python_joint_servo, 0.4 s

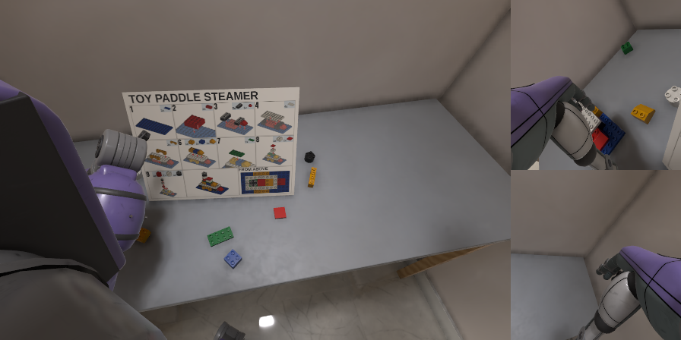R joints 131 44 -62 95 -101 107 -133, 494 -192 599, 0 0 -100, 100 0 0, 96, tips 15 -12 123, 21 106 124, 4 106 125, -13 107 122. L joints 5 10 33 121 -26 -111 73, 189 485 95, -11 2 -99, 42 -90 -6, 57, tips 15 2 125, 15 -96 126, 6 -44 74, -10 -40 66. Torso joints 476. Base. Head 30 55. Camera 126 36 614, 50 29 -82, 50 -87 0
right.servo_j([2.288, 0.765, -1.080, 1.666, -1.755, 1.872, -2.319])
right.gripper.move(0.096)
right.move_thumb(0.015, -0.012, 0.123)
right.move_index(0.021, 0.106, 0.124)
right.move_middle(0.004, 0.106, 0.125)
right.move_ring(-0.013, 0.107, 0.122)
left.servo_j([0.083, 0.167, 0.577, 2.107, -0.461, -1.937, 1.272])
left.gripper.move(0.057)
left.move_thumb(0.015, 0.002, 0.125)
left.move_index(0.015, -0.096, 0.126)
left.move_middle(0.006, -0.044, 0.074)
left.move_ring(-0.010, -0.040, 0.066)
torso.move(0.476)
base.move(0.000, 0.000, 0.000)
head.move(0.524, 0.959)

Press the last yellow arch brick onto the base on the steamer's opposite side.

right.servo_j([2.289, 0.765, -1.079, 1.666, -1.754, 1.873, -2.319])
left.servo_j([0.051, 0.132, 0.198, 2.286, -0.602, -1.930, 1.211])
left.move_thumb(0.016, 0.002, 0.125)
left.move_index(0.015, -0.095, 0.126)
left.move_middle(0.006, -0.043, 0.074)
left.move_ring(-0.010, -0.040, 0.065)
